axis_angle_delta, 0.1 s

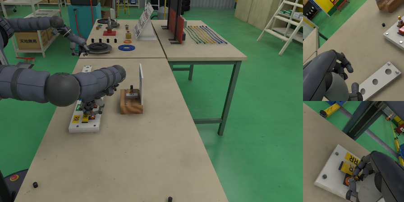R 442 -80 41, -5 1 -100, -98 19 5, 4, tips 17 33 107, 18 59 108, 6 44 74, -10 40 66, -21 39 60. L 401 419 123, 5 -1 -100, -96 26 -6, 14, tips 17 -27 106, 18 -67 108, 7 -44 74, -10 -40 66, -21 -39 60. Base. Camera 478 -926 621, 22 82 -52, 97 -24 3

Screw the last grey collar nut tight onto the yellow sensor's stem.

right position: 0.1 0.0 0.0; rotation: 0.00 0.00 -1.00 24.0; gripper: 0.0; thumb: 0.1 0.4 -0.3; index: 0.1 -0.4 -0.3; middle: 0.0 0.0 -0.2; ring: 0.0 0.0 -0.2; little: 0.0 0.0 -0.2
left position: 0.0 -0.1 0.1; rotation: 0.95 -0.06 -0.29 0.1; gripper: 1.3; thumb: 0.0 0.0 0.0; index: -0.1 0.0 0.0; middle: 0.0 0.0 0.0; little: 0.0 0.0 0.0
